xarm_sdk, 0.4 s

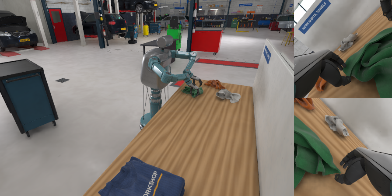R 528 -161 841, 1 0 -100, 100 -1 1, 32, tips 15 23 124, 21 70 125, 4 70 125. L 514 93 844, 30 0 -95, -95 0 -30, 32, tips 15 -23 124, 21 -70 125, 4 -70 125. Base. Camera 831 -1802 1623, -42 79 -45, 89 46 -3
right.set_servo_cartesian([528.5, -161.0, 840.5, 179.3, 0.1, 89.6])
right.set_gripper_position(285)
right.move_thumb(15.4, 23.1, 124.3)
right.move_index(20.7, 70.5, 125.3)
right.move_middle(4.0, 70.1, 125.1)
left.set_servo_cartesian([514.0, 92.9, 844.0, -162.3, -0.1, -90.2])
left.set_gripper_position(282)
left.move_thumb(14.8, -23.4, 124.2)
left.move_index(21.1, -70.3, 125.4)
left.move_middle(4.0, -70.1, 124.8)
base.move(0.0, 0.0, 0.0)

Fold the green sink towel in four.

right.set_servo_cartesian([529.8, -160.3, 837.3, 179.3, 0.1, 89.6])
right.set_gripper_position(289)
right.move_thumb(15.5, 22.7, 124.3)
right.move_index(20.6, 70.7, 125.3)
right.move_middle(4.0, 70.3, 125.2)
left.set_servo_cartesian([515.3, 93.6, 840.9, -162.3, -0.1, -90.1])
left.set_gripper_position(284)
left.move_thumb(14.7, -23.0, 124.3)
left.move_index(21.1, -70.5, 125.5)
left.move_middle(4.1, -70.2, 124.9)
base.move(-0.1, -0.2, 0.0)
